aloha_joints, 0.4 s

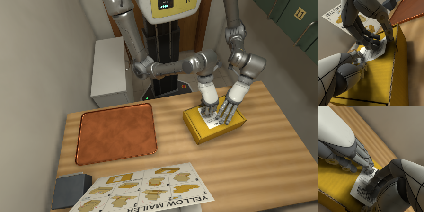R joints 14 -3 -27 114 164 100 -159, 495 12 97, -8 -10 -99, 100 2 -8, 28, tips 15 31 134, 25 78 136, 7 72 136, -11 71 131. L joints 6 23 -26 117 36 -68 -16, 515 125 52, 8 -9 -99, -60 79 -12, 39, tips 31 -105 99, 29 -155 104, 4 -166 110, -19 -156 107. Torso joints 789. Base. Camera 807 -281 751, -52 11 -85, 32 94 -7
[0.109, 0.393, -0.453, 2.046, 0.633, -1.192, -0.281, 0.38, 0.031, -0.105, 0.099, 0.029, -0.155, 0.104, 0.004, -0.166, 0.110, -0.019, -0.156, 0.107, 0.248, -0.054, -0.466, 1.992, 2.857, 1.754, -2.768, 0.27, 0.015, 0.031, 0.134, 0.025, 0.078, 0.136, 0.007, 0.072, 0.136, -0.011, 0.071, 0.131, 0.789, 0.000, 0.000, 0.000]

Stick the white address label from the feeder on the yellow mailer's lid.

[0.134, 0.391, -0.479, 2.012, 0.605, -1.253, -0.256, 0.51, 0.026, -0.083, 0.120, 0.029, -0.155, 0.105, 0.006, -0.148, 0.126, -0.019, -0.156, 0.105, 0.222, -0.033, -0.506, 2.027, 2.864, 1.789, -2.743, 0.21, 0.015, 0.030, 0.135, 0.025, 0.064, 0.134, 0.007, 0.071, 0.136, -0.011, 0.071, 0.132, 0.787, 0.000, 0.000, 0.000]
